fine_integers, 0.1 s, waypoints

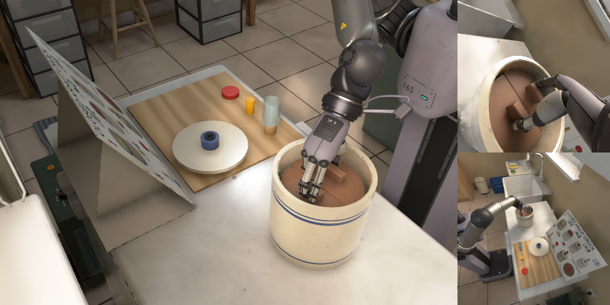R 491 119 145, 0 0 -100, 94 34 0, 71, tips 11 -5 104, 21 81 106, 6 76 106, -9 36 47. Base. Camera 875 481 684, -36 -64 -68, -86 51 -2
49144,11915,14501,18004,25732,15,7108,1147,-508,10403,2067,8128,10649,610,7592,10580,-861,3577,4712,0,0,0

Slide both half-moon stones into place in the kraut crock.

49467,11819,14457,19535,24609,2,5675,1189,685,10603,1962,7827,10749,605,6919,10503,-858,3506,4731,15,-30,-2
